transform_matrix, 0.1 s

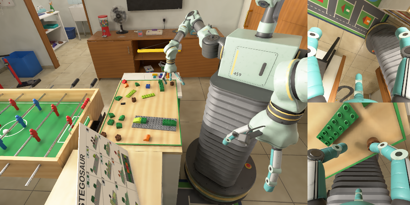R 5 -494 60, 1 0 -100, -88 48 0, 104, tips 0 -34 147, 29 17 147, -98 56 127. L 529 137 305, 0 0 -100, 0 -100 0, 142, tips 0 82 147, 71 -41 147, -71 -41 147. Base. Camera 894 92 708, -59 -51 -62, -62 78 -5
right matrix: -0.483 -0.876 0.006 0.005 -0.876 0.483 0.005 -0.494 -0.007 -0.003 -1.000 0.060; gripper: 0.104; thumb: 0.000 -0.034 0.147; index: 0.029 0.017 0.147; middle: -0.098 0.056 0.127
left matrix: 1.000 0.001 0.003 0.529 0.001 -1.000 0.002 0.137 0.003 -0.002 -1.000 0.305; gripper: 0.142; thumb: 0.000 0.082 0.147; index: 0.071 -0.041 0.147; middle: -0.071 -0.041 0.147
base: 0.000 0.000 0.000

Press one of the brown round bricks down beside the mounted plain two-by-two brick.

right matrix: -0.517 -0.856 -0.003 -0.027 -0.856 0.517 0.001 -0.492 0.000 0.003 -1.000 0.060; thumb: 0.000 -0.033 0.147
left matrix: 1.000 0.001 0.003 0.530 0.001 -1.000 0.002 0.137 0.003 -0.002 -1.000 0.305
